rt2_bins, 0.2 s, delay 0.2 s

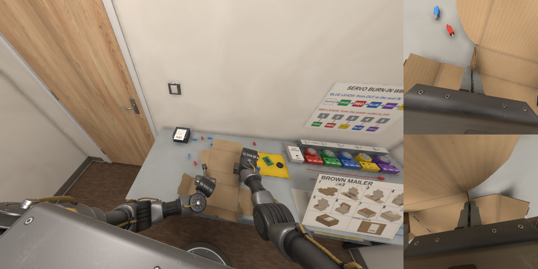R 549 -109 866, -16 0 -99, 3 -100 0, 3. L 510 99 859, 58 13 -80, 11 -99 -9, 2. Base. Camera 131 20 1641, 68 18 -72, 26 -97 0

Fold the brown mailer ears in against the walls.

0 128 128 128 128 128 128 255 128 128 128 128 128 128 255 128 128 128
